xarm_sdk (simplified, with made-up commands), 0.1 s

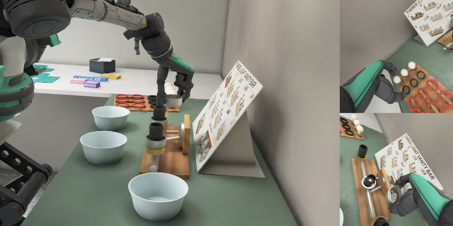R 539 31 192, 1 -1 -100, 75 66 0, 48, tips 15 14 124, 24 78 125, 6 77 125, -10 42 56, -22 41 51. L 422 606 227, 0 0 -100, -100 6 0, 55, tips 15 -11 124, 23 -82 125, 7 -81 125, -10 -40 66, -21 -39 59. Base. Camera 534 -945 457, 0 95 -30, 100 2 6
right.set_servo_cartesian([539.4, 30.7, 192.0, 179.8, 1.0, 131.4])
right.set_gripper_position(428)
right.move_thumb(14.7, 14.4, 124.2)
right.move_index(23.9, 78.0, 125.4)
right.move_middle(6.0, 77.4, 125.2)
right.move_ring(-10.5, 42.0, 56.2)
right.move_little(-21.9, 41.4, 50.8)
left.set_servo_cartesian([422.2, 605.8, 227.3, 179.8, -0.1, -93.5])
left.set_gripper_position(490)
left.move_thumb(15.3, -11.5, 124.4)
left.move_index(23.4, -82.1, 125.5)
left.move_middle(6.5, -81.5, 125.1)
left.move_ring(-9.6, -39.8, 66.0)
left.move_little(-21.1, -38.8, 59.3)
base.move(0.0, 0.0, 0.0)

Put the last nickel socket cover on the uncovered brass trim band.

right.set_servo_cartesian([528.5, 86.9, 193.2, 179.7, 0.4, 134.7])
right.set_gripper_position(300)
right.move_thumb(16.0, 35.5, 120.4)
right.move_index(22.9, 66.9, 123.7)
right.move_middle(6.5, 66.3, 122.5)
right.move_ring(-10.7, 42.2, 56.0)
right.move_little(-21.5, 41.4, 50.7)
left.set_servo_cartesian([422.1, 606.1, 227.3, 179.9, -0.1, -93.5])
left.set_gripper_position(492)
left.move_thumb(15.2, -11.0, 124.4)
left.move_index(23.4, -82.0, 125.5)
left.move_middle(6.5, -81.6, 125.1)
left.move_ring(-9.8, -40.3, 65.5)
left.move_little(-21.2, -38.9, 58.7)
base.move(0.0, -0.2, 0.0)
